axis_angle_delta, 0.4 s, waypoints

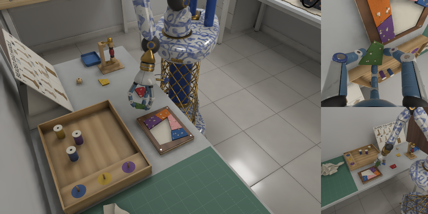R 540 -49 72, 47 -5 -88, 88 -3 47, 46, tips 0 -30 147, 27 16 147, -28 16 146. Base. Camera 1263 219 808, -69 -18 -70, -25 97 0

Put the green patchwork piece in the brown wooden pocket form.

position: 2.5 6.0 0.2; rotation: 0.53 0.10 -0.84 31.5; gripper: 3.2; thumb: 0.0 0.4 -0.1; index: -0.4 -0.3 -0.1; middle: 0.3 -0.3 -0.1
base: 0.0 0.0 0.0
